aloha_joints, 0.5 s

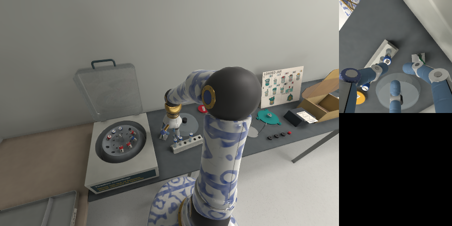R joints 21 15 22 121 -8 44 -9, 438 -9 170, 3 0 -100, 97 25 3, 28, tips 0 -22 147, 19 11 146, -19 11 147. Torso joints 583. Base. Camera 18 128 770, 68 -20 -71, -28 -96 0
[0.371, 0.254, 0.390, 2.110, -0.138, 0.772, -0.151, 0.20, 0.000, -0.022, 0.147, 0.019, 0.011, 0.146, -0.019, 0.011, 0.147, 0.583, 0.000, 0.000, 0.000]

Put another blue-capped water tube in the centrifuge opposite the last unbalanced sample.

[0.400, 0.301, 0.378, 2.123, -0.168, 0.748, -0.240, 0.20, 0.000, -0.022, 0.147, 0.019, 0.011, 0.146, -0.019, 0.011, 0.147, 0.583, 0.000, 0.000, 0.000]
